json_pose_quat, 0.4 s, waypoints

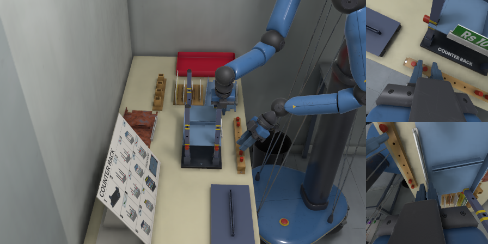R 426 37 169, -3 -26 -96, 99 -13 0, 9. L 358 171 90, 64 8 -76, 12 -99 0, 25. Base. Camera 717 1419 1246, -7 -77 -63, -100 10 0
{"right": {"position": [0.426, 0.037, 0.169], "rotation": [0.087, 0.745, 0.654, -0.100], "gripper": 0.009}, "left": {"position": [0.358, 0.171, 0.090], "rotation": [0.019, -0.937, -0.059, -0.343], "gripper": 0.025}, "base": [0.000, 0.000, 0.000]}

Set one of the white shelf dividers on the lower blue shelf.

{"right": {"position": [0.393, 0.007, 0.179], "rotation": [0.099, 0.744, 0.652, -0.105], "gripper": 0.016}}
